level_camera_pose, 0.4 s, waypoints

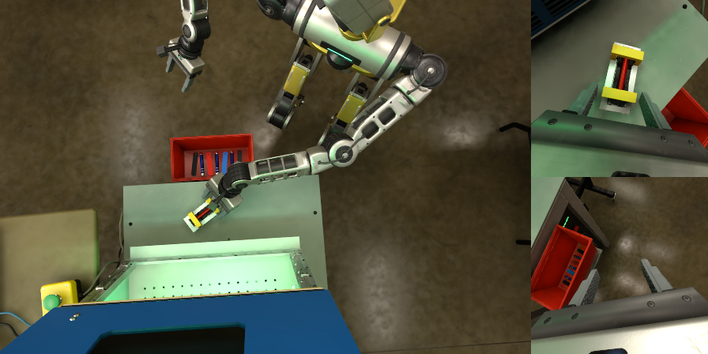R -258 1170 473, -41 85 -33, -63 0 78, 72. L -149 1251 83, -44 83 -34, -62 -1 79, 72. Base. Camera 1284, 1 99 14, 100 -1 0
R436792368459585467437500578072 L463813271456583466438499579072 B500500500

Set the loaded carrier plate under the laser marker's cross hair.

R435792368459585467437500577110 L466803271456583465437500578072
